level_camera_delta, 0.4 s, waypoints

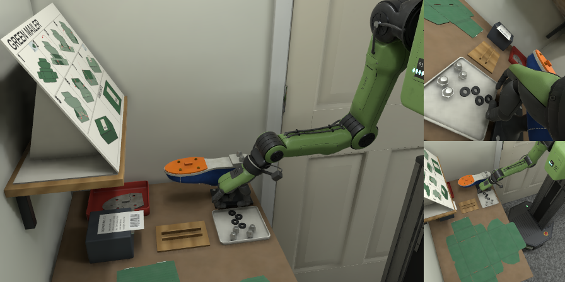R 57 688 892, -1 100 10, -99 0 -15, 19, tips 17 23 107, 17 70 107, 6 44 74, -10 40 66. Base. Camera 1494, 0 46 89, 100 0 0

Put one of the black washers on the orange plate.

R501526499500496501501t500501500m500500500r500500499
